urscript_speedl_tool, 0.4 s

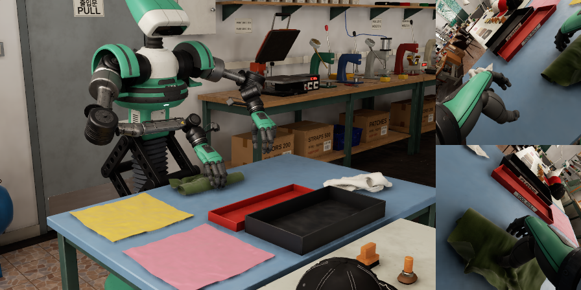R -18 536 1682, 1 100 1, 65 0 -76, 64, tips 15 6 125, 21 85 125, 4 85 125, -13 86 122, -27 88 110. L 156 455 1835, 0 100 -2, -44 1 90, 60, tips 15 -9 124, 24 -84 125, 6 -84 125, -10 -40 66, -21 -39 59. Base. Camera 555, 0 23 97, 100 1 0

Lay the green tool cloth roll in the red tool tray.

speedl(in_tool([0.000, 0.000, 0.000, 0.00, 0.00, 0.00]), a=5) # right
rq_move(93) # right
set_thumb([0.000, 0.010, 0.000]) # right
set_index([0.000, -0.001, 0.000]) # right
set_middle([0.000, 0.000, 0.000]) # right
set_ring([0.000, 0.004, 0.000]) # right
set_little([0.001, -0.007, 0.002]) # right
speedl(in_tool([0.000, 0.000, 0.000, 0.00, 0.00, 0.00]), a=5) # left
rq_move(94) # left
set_thumb([0.000, 0.000, 0.000]) # left
set_index([0.000, 0.000, 0.000]) # left
set_middle([0.000, 0.000, 0.000]) # left
set_ring([0.000, 0.000, 0.000]) # left
set_little([0.000, 0.000, 0.000]) # left
set_base([0.000, 0.000, 0.000])
